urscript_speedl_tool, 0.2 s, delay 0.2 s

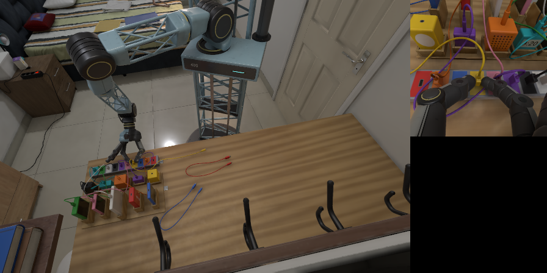R -449 959 541, 5 65 -76, -99 -6 -12, 8, tips 0 -17 176, 30 125 157, 0 14 177, -30 125 157. Camera 1016, -3 81 58, 100 4 0

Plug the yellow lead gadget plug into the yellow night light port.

speedl(in_tool([0.017, -0.001, -0.077, 0.00, 0.00, 0.00]), a=5)
rq_move(238)
set_thumb([0.000, 0.014, -0.003])
set_index([0.000, 0.000, 0.000])
set_middle([0.000, -0.020, -0.002])
set_ring([0.000, 0.000, 0.000])
